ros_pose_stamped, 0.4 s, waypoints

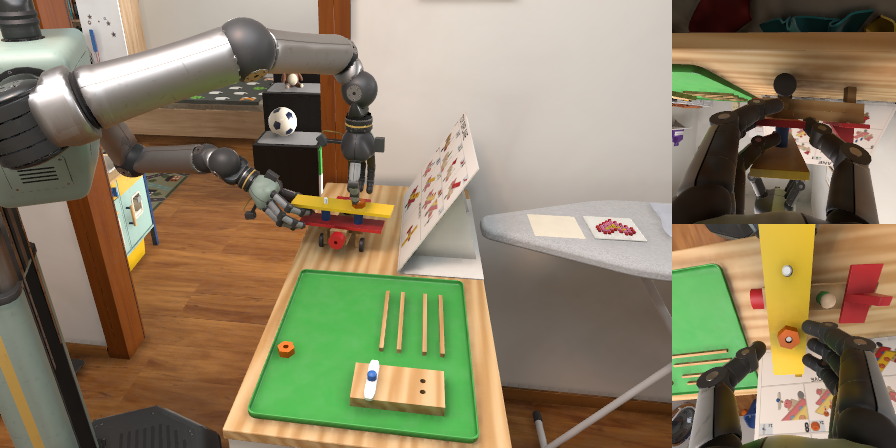R 662 -54 162, -1 0 -100, 50 87 -1, 48, tips 0 -30 145, 23 29 146, 0 35 147, -23 29 147. L 551 25 79, 71 -49 -50, 56 83 -1, 48, tips 0 30 145, 23 -10 143, 0 -35 147, -23 -9 143. Base. Camera 289 -1082 659, 26 84 -47, 95 -30 -1
right_pose: {position: {x: 0.6622, y: -0.0542, z: 0.1623}, orientation: {x: -0.257, y: -0.966, z: 0.003, w: 0.004}}
right_gripper: {position: 0.0476}
right_thumb: {thumb_x: 0.0000, thumb_y: -0.0303, thumb_z: 0.1450}
right_index: {index_x: 0.0230, index_y: 0.0285, index_z: 0.1464}
right_middle: {middle_x: 0.0000, middle_y: 0.0350, middle_z: 0.1466}
right_ring: {ring_x: -0.0230, ring_y: 0.0291, ring_z: 0.1467}
left_pose: {position: {x: 0.5514, y: 0.0245, z: 0.0789}, orientation: {x: 0.254, y: 0.829, z: -0.149, w: 0.475}}
left_gripper: {position: 0.0477}
left_thumb: {thumb_x: 0.0000, thumb_y: 0.0303, thumb_z: 0.1450}
left_index: {index_x: 0.0230, index_y: -0.0099, index_z: 0.1434}
left_middle: {middle_x: 0.0000, middle_y: -0.0351, middle_z: 0.1472}
left_ring: {ring_x: -0.0230, ring_y: -0.0094, ring_z: 0.1429}
base: {forward: 0.0000, left: 0.0000, turn_left: 0.000}

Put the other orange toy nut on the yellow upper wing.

right_pose: {position: {x: 0.6628, y: -0.0542, z: 0.1642}, orientation: {x: -0.257, y: -0.966, z: 0.003, w: 0.004}}
right_gripper: {position: 0.0433}
right_index: {index_x: 0.0230, index_y: 0.0287, index_z: 0.1462}
right_middle: {middle_x: 0.0000, middle_y: 0.0305, middle_z: 0.1466}
right_ring: {ring_x: -0.0230, ring_y: 0.0297, ring_z: 0.1471}
left_pose: {position: {x: 0.5512, y: 0.0241, z: 0.0791}, orientation: {x: 0.256, y: 0.829, z: -0.150, w: 0.475}}
left_gripper: {position: 0.0329}
left_thumb: {thumb_x: 0.0000, thumb_y: 0.0106, thumb_z: 0.1392}
left_index: {index_x: 0.0230, index_y: -0.0106, index_z: 0.1435}
left_middle: {middle_x: 0.0000, middle_y: -0.0062, middle_z: 0.1387}
left_ring: {ring_x: -0.0230, ring_y: -0.0092, ring_z: 0.1429}
